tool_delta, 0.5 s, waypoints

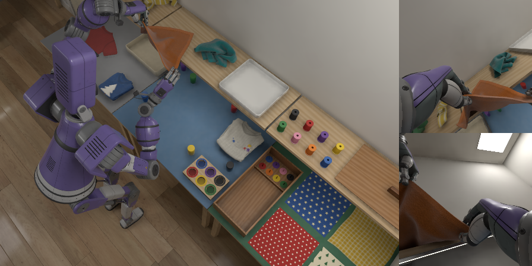R -118 1206 972, 40 0 92, 53 -81 -24, 16, tips 15 32 124, 21 62 125, 4 63 125, -13 61 121. L -230 1020 1086, 19 97 15, -76 24 -60, 0, tips 16 -37 125, 23 -50 126, 4 -52 127, -13 -47 122. Base. Camera 2353, 1 88 47, 100 -1 0

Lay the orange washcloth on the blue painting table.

R500500500500500500491t500505500i500493500m500493500r500493500 L500500500t500479492i497512495m501507497r500499500 B500500500
